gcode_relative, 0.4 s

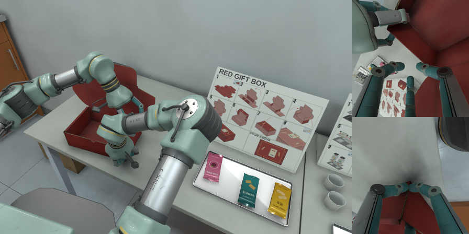R 465 -26 25, 27 10 -96, -48 88 -5, 7, tips 0 -13 141, 5 2 142, -15 7 142. L 564 -33 130, -2 -48 -88, 29 84 -47, 30, tips 0 23 147, 20 -11 147, -20 -12 147. Base. Camera -18 -334 746, 72 17 -67, 29 -96 6

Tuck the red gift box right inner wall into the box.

T1 G91 G1 X0.0 Y0.0 Z0.0 A0.0 B0.0 C0.0 S9.5
T1 M100 (thumb) 0.0 0.5 -0.9
T1 M100 (index) -0.2 -1.0 -1.1
T2 G91 G1 X0.8 Y-3.7 Z-12.7 A-0.4 B0.0 C-0.1 S30.2
